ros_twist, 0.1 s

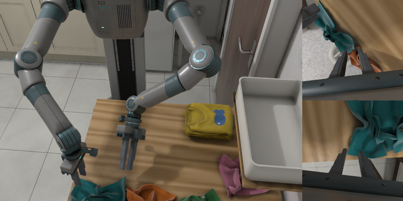R 772 -115 41, 4 -1 -100, 96 -26 5, 37. L 735 71 69, 80 -15 -59, -39 62 -68, 33. Base. Camera 1388 198 1184, -68 -2 -74, -2 100 -1

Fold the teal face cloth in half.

right_twist: {linear: {x: -0.004, y: 0.000, z: -0.034}, angular: {x: 0.00, y: 0.00, z: 0.00}}
right_gripper: {position: 0.037}
left_twist: {linear: {x: 0.049, y: -0.009, z: -0.055}, angular: {x: 0.00, y: 0.00, z: 0.00}}
left_gripper: {position: 0.033}
cmd_vel: {linear: {x: 0.000, y: 0.000}, angular: {z: 0.00}}
